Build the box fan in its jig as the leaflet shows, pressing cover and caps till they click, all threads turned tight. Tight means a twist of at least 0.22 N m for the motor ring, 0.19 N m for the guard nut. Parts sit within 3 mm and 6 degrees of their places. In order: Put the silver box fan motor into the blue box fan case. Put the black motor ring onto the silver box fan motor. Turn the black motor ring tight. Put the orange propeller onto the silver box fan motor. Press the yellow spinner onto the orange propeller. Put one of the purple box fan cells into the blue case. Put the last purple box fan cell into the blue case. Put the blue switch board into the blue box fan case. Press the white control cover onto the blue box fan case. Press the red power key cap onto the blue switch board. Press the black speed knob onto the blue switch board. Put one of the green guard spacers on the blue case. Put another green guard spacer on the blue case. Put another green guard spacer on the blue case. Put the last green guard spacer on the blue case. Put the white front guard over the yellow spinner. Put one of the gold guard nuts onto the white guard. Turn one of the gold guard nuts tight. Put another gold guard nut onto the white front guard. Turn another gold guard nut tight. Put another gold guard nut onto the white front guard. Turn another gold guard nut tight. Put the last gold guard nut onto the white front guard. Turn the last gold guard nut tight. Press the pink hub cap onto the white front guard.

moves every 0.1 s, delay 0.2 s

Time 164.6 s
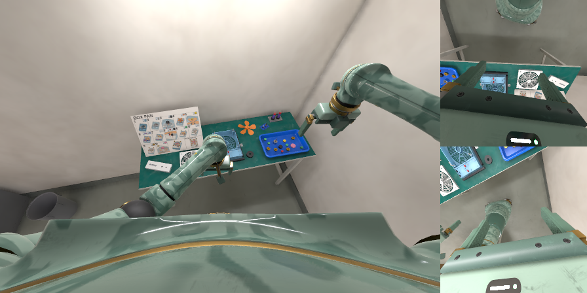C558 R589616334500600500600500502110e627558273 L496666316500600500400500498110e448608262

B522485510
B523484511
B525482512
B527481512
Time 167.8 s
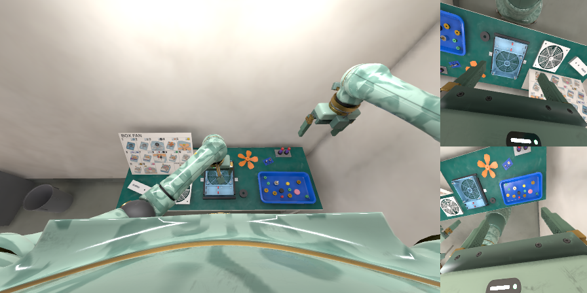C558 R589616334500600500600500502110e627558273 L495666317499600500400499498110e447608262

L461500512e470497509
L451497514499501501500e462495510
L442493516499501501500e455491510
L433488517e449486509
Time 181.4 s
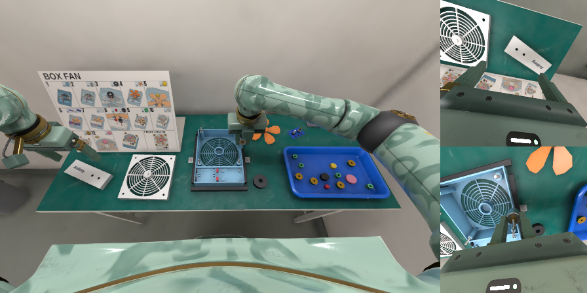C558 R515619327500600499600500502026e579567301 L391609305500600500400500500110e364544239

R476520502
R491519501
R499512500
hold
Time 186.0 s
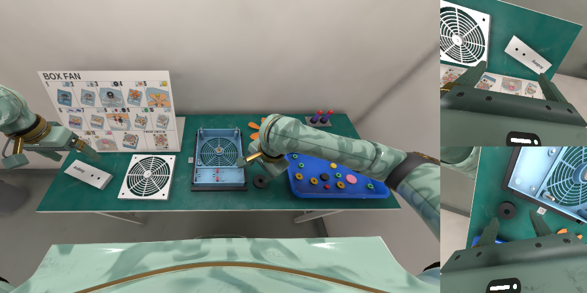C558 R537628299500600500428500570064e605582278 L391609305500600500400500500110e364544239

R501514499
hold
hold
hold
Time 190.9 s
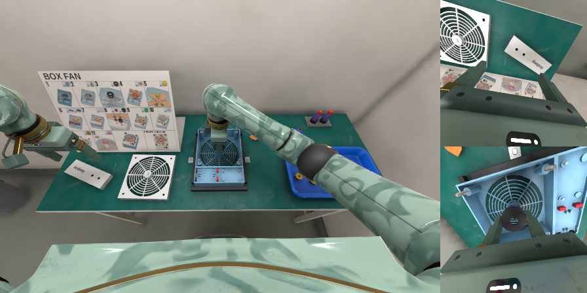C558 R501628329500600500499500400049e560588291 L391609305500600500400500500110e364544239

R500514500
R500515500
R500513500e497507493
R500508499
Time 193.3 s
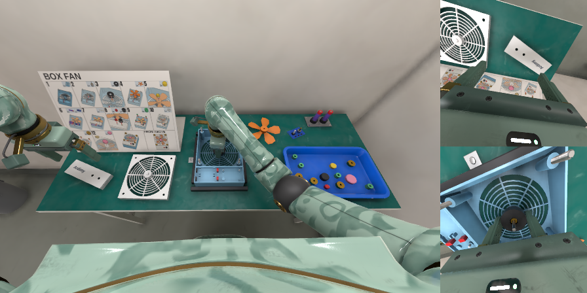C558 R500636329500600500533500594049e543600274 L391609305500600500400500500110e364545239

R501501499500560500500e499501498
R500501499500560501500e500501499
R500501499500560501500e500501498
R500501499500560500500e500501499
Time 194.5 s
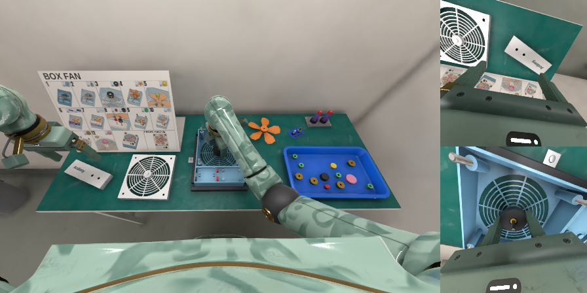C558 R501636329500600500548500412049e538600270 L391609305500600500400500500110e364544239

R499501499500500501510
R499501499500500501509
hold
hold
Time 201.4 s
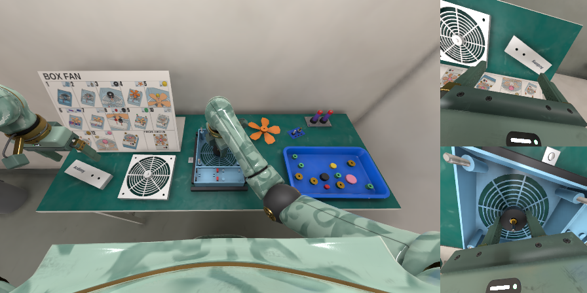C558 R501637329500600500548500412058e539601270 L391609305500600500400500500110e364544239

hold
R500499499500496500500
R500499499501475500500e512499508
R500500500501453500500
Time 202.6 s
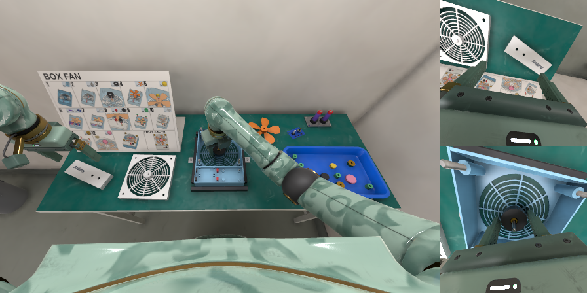C558 R500637328500600500580500560057e553596281 L391609305500600500400500500110e364545239

R500499500500441500500
R500499500500440500500
R501500500500440500500
R500500500500441500500
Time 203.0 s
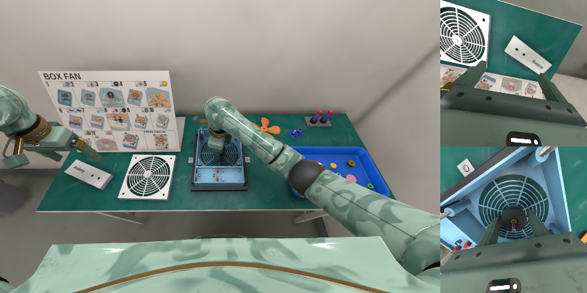C558 R501637329500600500503500600057e557594285 L391609305500600500400500500110e364545239

R500499499500440500500e503498503
R500499500501440500500
R500500500501440500500
R500499500500440500500
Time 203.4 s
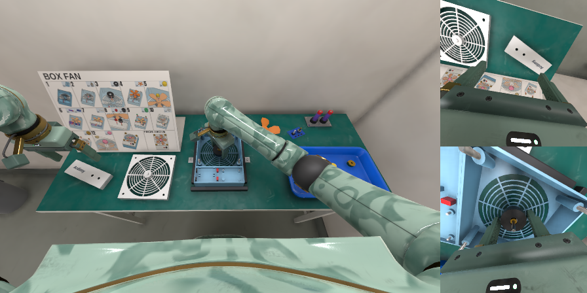C558 R501637329500600500424500565057e559592286 L392609305500600500400500500110e364544239

R500499499500440500500
R501500499500441500500e502498502
R501500500500441500500
R500499500500441500500
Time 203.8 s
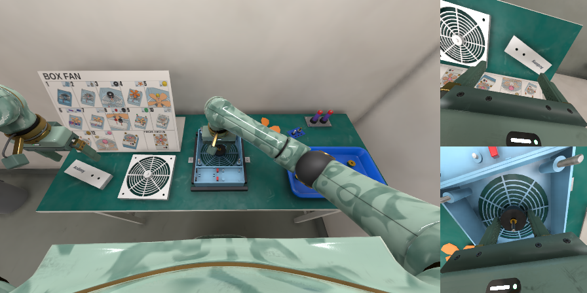C558 R501637328500600500402500481057e560590288 L391609305500600500400500500110e364544239

R500499500500440500500
R500499500500445500500
R500500499500465500500
R500500499500488500500
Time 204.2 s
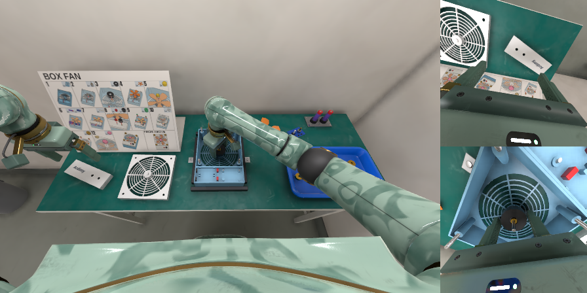C558 R501637329500600500452500412057e561588290 L391609305500600500400500500110e364544239

hold
R500499500
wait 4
R500499499
hold
hold
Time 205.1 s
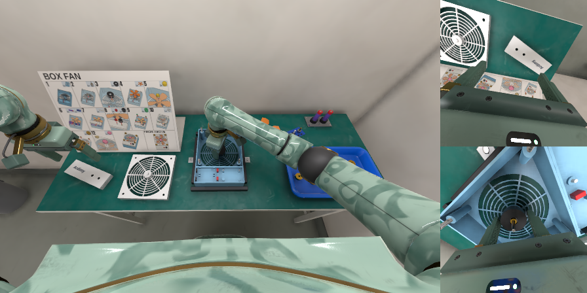C558 R500636328500600500461500408057e561588290 L391609305500600500400500500110e364544239

hold
R501499500500500500488
hold
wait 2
R500500500501513500500e498503497
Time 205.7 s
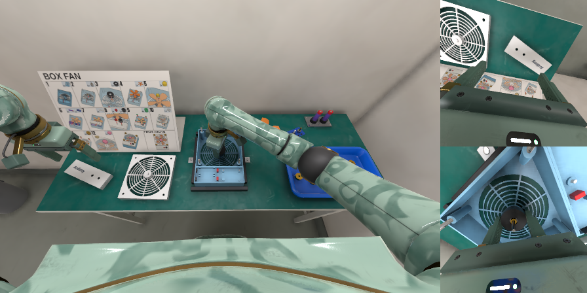C558 R501636328500600500461500408049e561588290 L391609305500600500400500500110e364544239

R500500500500537500495
R500500500500554500500
R500500500500558500500
R500500500500559500500e497505496
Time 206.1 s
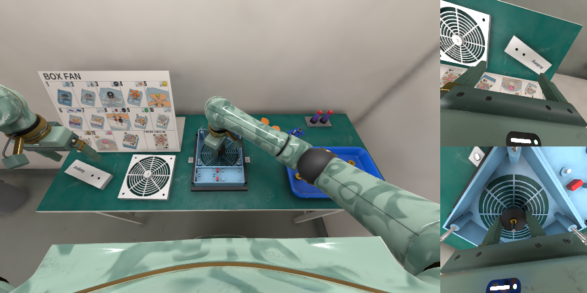C558 R501637329500600500431500428049e561589289 L391609305500600500400500500110e364545239

R500500500500560500500
R500500500501560500500
R500500500501560500500
R500500500500560500500
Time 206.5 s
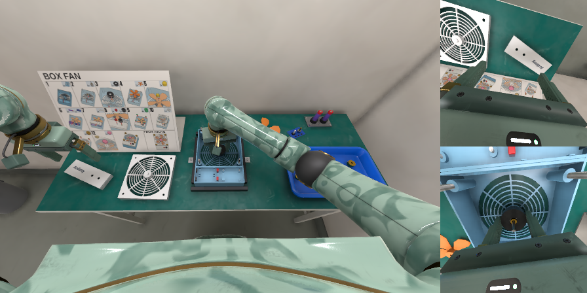C558 R501636328500600500400500508049e560591288 L391609305500600500400500500110e364544239

R500500500500560500500e496505494
R500500500500560500500
R500500500500559500500
R500500499500559500500
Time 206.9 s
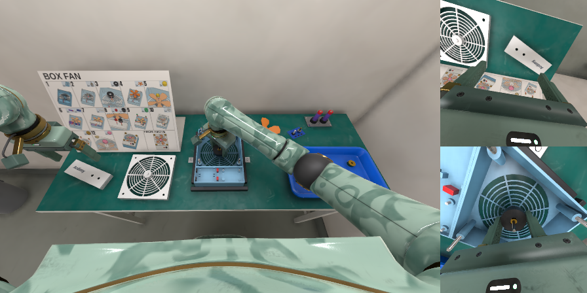C558 R501637328500600500444500583049e558592286 L391609305500600500400500500110e364544239

R500500499500559500500e495506493
R500499499500559500500
R500499499500559500500
R500499500500560501500
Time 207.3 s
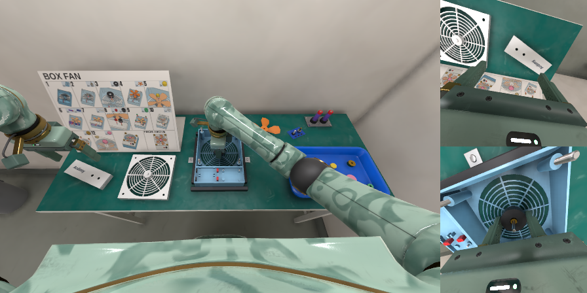C558 R501637328500600500530500596049e556594284 L391609305500600500400500500110e364544239

R500499500500560500500e491507490
R500499500500560500500
R500499499500560500500
R500499499501559500500
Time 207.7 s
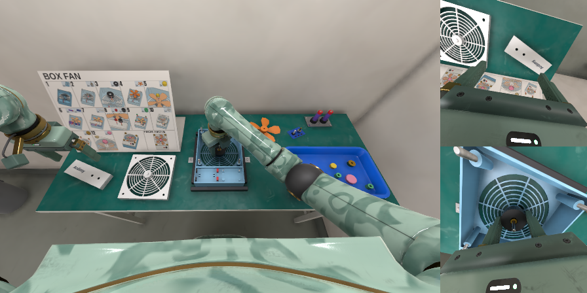C558 R501637328500600500593500536049e552597280 L391609305500600500400500500110e364544239

R500499499500560500500
R500499499500559500500
R500499500500560500500
R500499500500546500500
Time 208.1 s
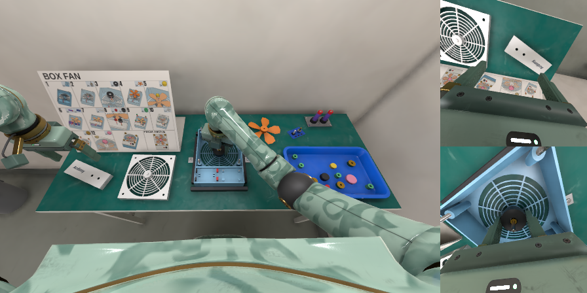C558 R501637328500600500586500449049e546599275 L391609305500600500400500500110e364544239

R500499499500522500500
R500499499500505500500
hold
hold
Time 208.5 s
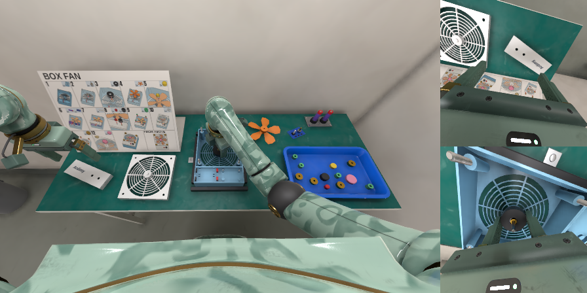C558 R501637328500600500549500413049e542600272 L391609305500600500400500500110e364544239

R500499500500500500510
R500499500500500500509
hold
hold
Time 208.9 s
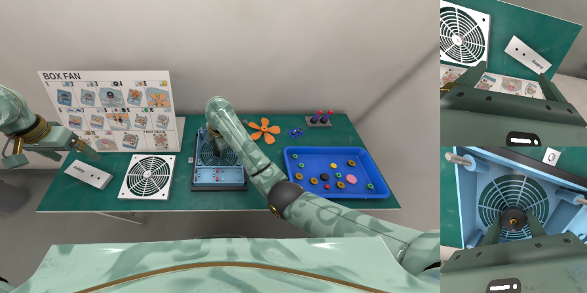C558 R501637329500600500549500413059e542600272 L391609305500600500400500500110e364544239

R500500499500487500500
R500500499500464500500
R500499500500447500500
R501500500500442500500
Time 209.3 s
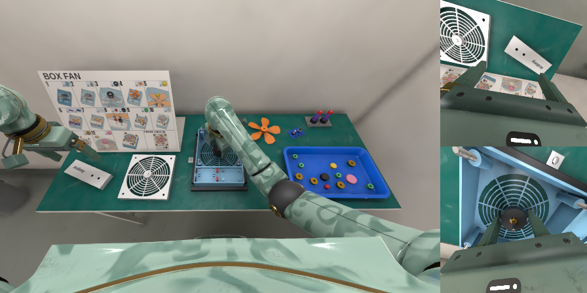C558 R501637328500600500569500427058e544600274 L392609305500600500400500500110e364544239

R501500500500442500500
R500499499500442500500
R500499499500442500500
R500500500500443500500
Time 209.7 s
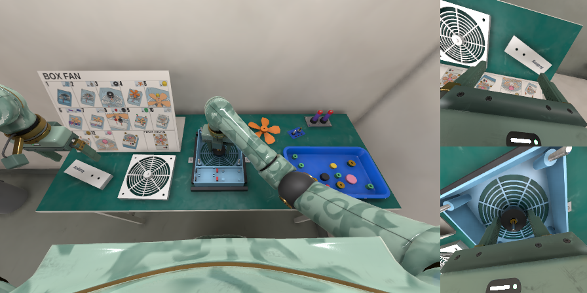C558 R501637328500600501600500506058e551598279 L391609305500600500400500500110e364544239

R501500500499442500500
R500500500499443500500
R500500500500442500500
R500499499500442500500
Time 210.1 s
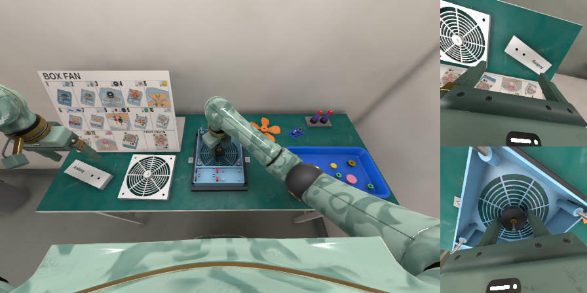C558 R501637328500600500560500580058e555595283 L391609305500600500400500500110e364544239

R501499499500442500500
R500499500500443500500
R500499500500443500500
R501500500500442500500
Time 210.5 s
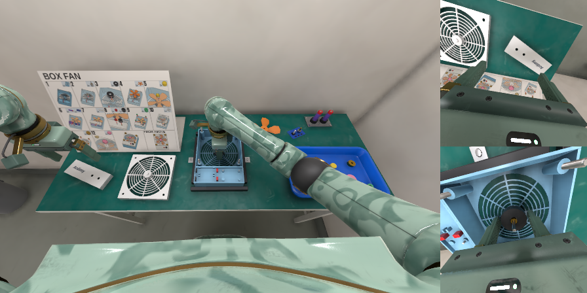C558 R500637328500600500477500597058e558593286 L391609305500600500400500500110e364544239

R500500499500442500500e503498502
R500499500500442500500
R500499500500455500500
R500500500500479500500
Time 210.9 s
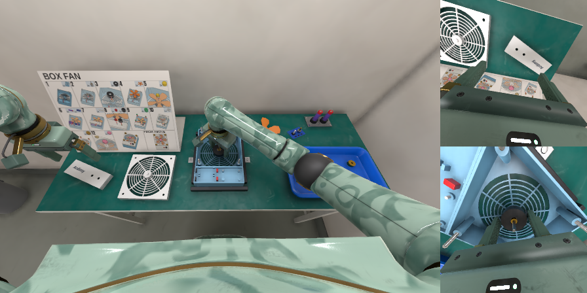C558 R501637328500600500410500545058e559591288 L391609305500600500400500500110e364544239

hold
hold
R500499499500500501487
hold
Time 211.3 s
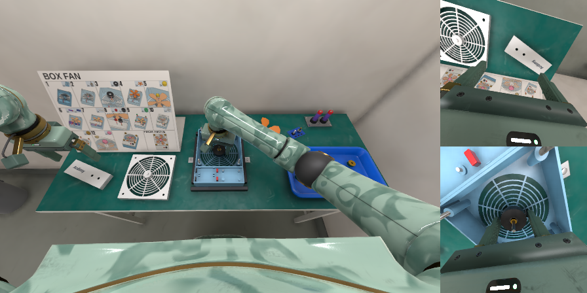C558 R500637328500600500404500527058e560590288 L391609305500600500400500500110e364544239

hold
hold
R501499500500504500495
R501500500500523500500
R501500500500544500500
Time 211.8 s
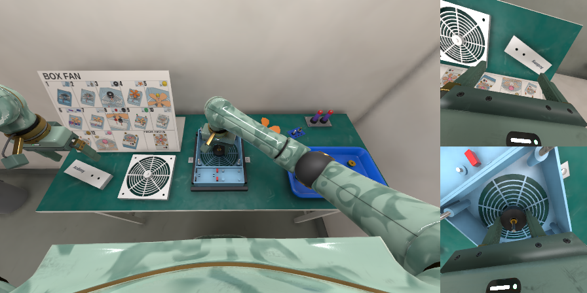C558 R500637328500600500404500527049e560591288 L391609305500600500400500500110e364544239

R500500500500553500500e496505494
R500500500500556500500
R500500500500556500500
R500500500500555500500
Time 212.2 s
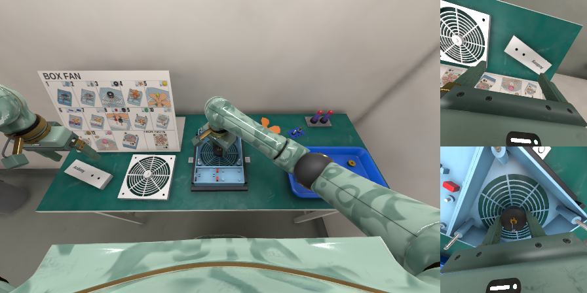C558 R501637328500600500440500580049e558592286 L391609305500600500400500500110e364544239

R500500500500555500500
R500499500500556500500e494506493
R500499500500556500500
R500499500500555500500
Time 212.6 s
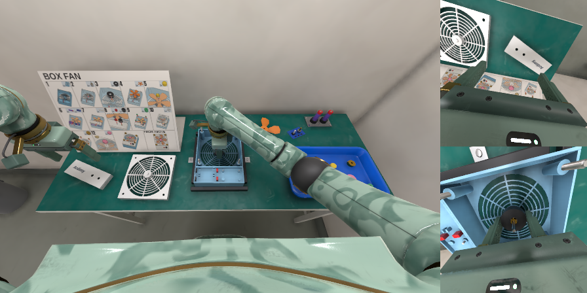C558 R500637328500600500519500598049e556594284 L391609305500600500400500500110e364544239

R500499500500555501500
R500499499500556501500
R500499499500556500500
R500499499500552500500
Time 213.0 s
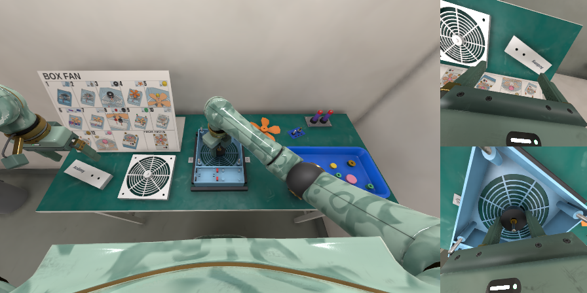C558 R501637328500600500586500552049e554596281 L392609305500600500400500500110e364544239

R500500499500533500500
R500500500500513500500
hold
hold
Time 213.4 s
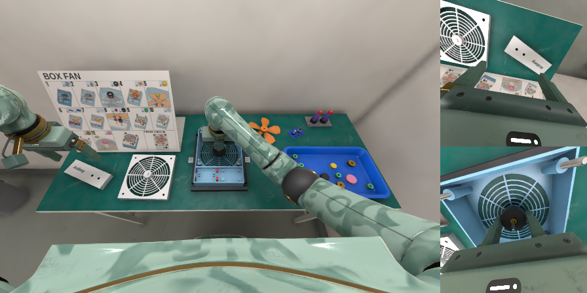C558 R501637328500600500600500497050e552597280 L391609305500600500400500500110e364544239

R500500500500501500510
R500500500500501500509
hold
hold
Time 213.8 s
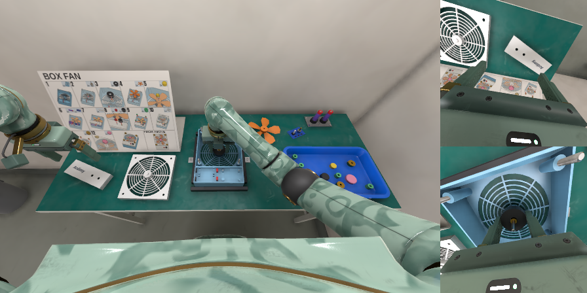C558 R500637328500600500600500495059e551597280 L391609305500600500400500500110e364544239

R501497500
R504484501
R509471505e506493509
R522464513e526481524
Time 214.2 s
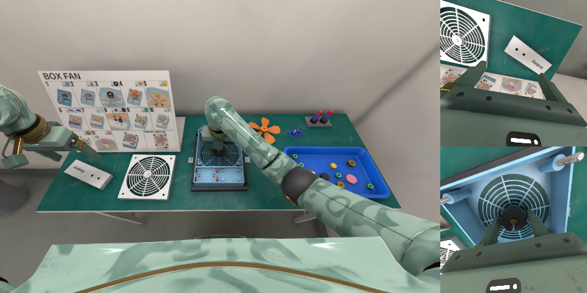C558 R501636328500600500600500495058e552597280 L391609305500600500400500500110e364544239

R536465521500500500500e547468535
R546471526e553464532
R551479528e548467522
R552486530e537477511
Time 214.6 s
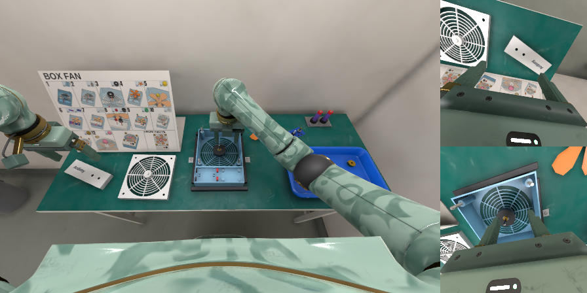C558 R512621335500600501600500495058e568586292 L391609305500600500400500500110e364544239

R553492531e526487503
R553501531e517495499
R550511529
R539526522
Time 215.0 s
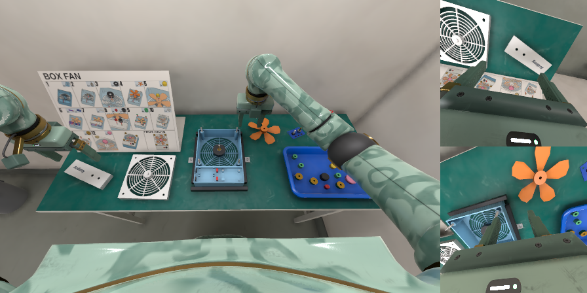C558 R535616349500600500600500495058e580579294 L391609305500600500400500500110e364544239

R526537515
R513535507
R504526502
R500514500
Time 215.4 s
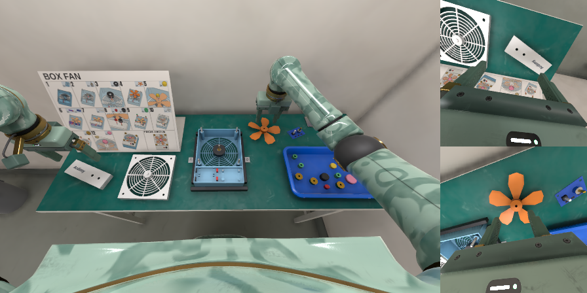C558 R550628357499600499600501495058e580582292 L391609305500600500400500500110e364544239

hold
hold
hold
hold
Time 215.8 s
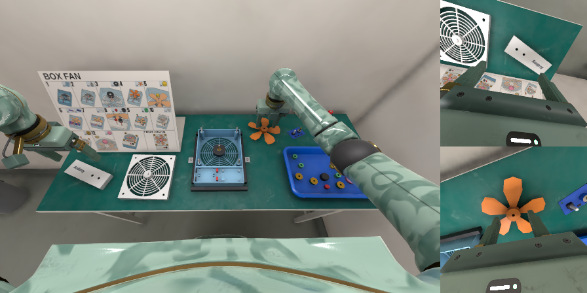C558 R550633358500600500600500495058e580583292 L391609305500600500400500500110e364544239

R500505499500500500488
R500511499
R499512499
R500510499
R500505499
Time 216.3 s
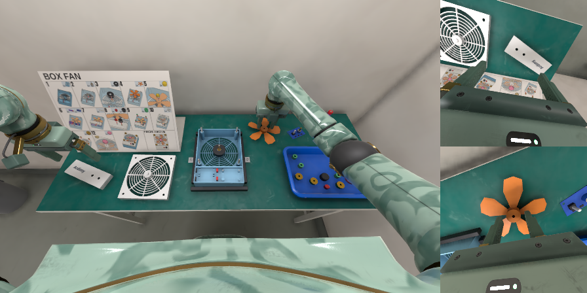C558 R550636358500600500600500495046e579584291 L391609305500600500400500500110e364544239

hold
hold
hold
hold
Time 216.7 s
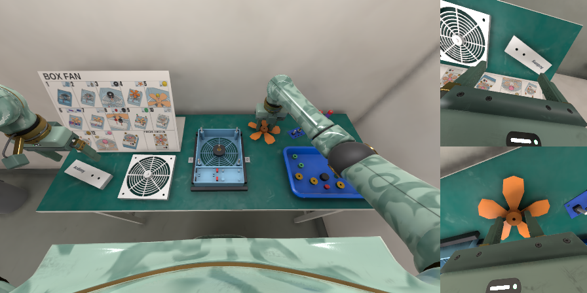C558 R550638357500600500600500495046e579584291 L391609305500600500400500500110e364544239

R501500500500500500460
R501500500500500500460
R500499500500500500466
hold
R499491499
R499477498
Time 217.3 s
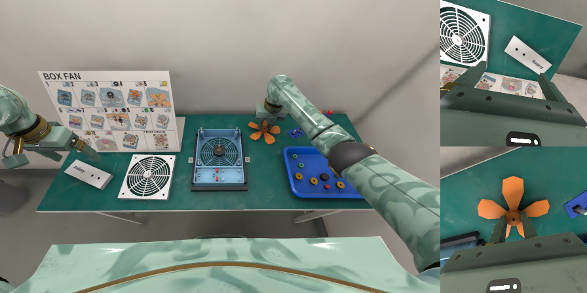C558 R550638358500600500600500495031e579584291 L391609305500600500400500500110e364544239

R493462495
R484452491
R472453484499501500500
R461464477
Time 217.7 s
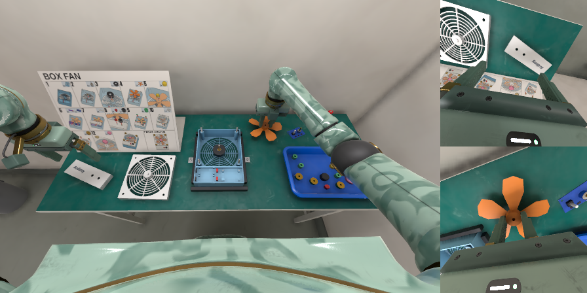C558 R547627356500600501600500495031e581581293 L391609305500600500400500500110e364544239

R453476472499501500500
R448487469
R446495468500501500500
R447499469e480494508
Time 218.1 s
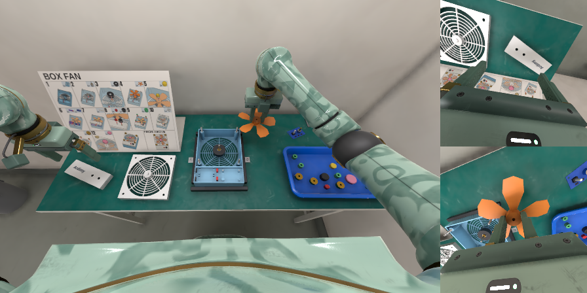C558 R530613346500600500600500493031e577578296 L391609305500600500400500500110e364544239

R449504469499501501500e476497506
R453510472499501501500e472505501
R465515479e475511495
R481518488
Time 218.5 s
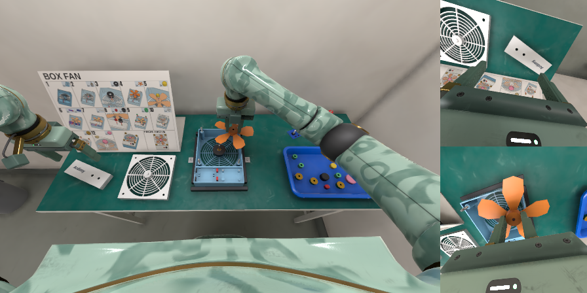C558 R508614333500600500600500492031e567577298 L391609305500600500400500500110e364545239

R493514495
R499507498
hold
R500500500
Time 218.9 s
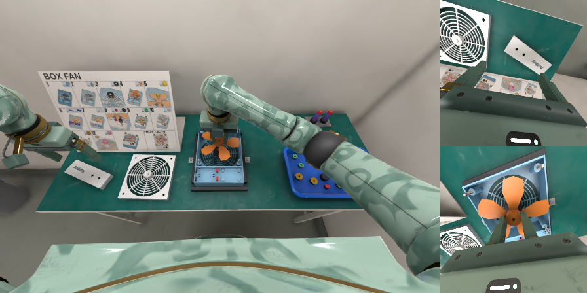C558 R500621328500600500600500492031e563581296 L391609305500600500400500500110e364544239

hold
hold
hold
hold
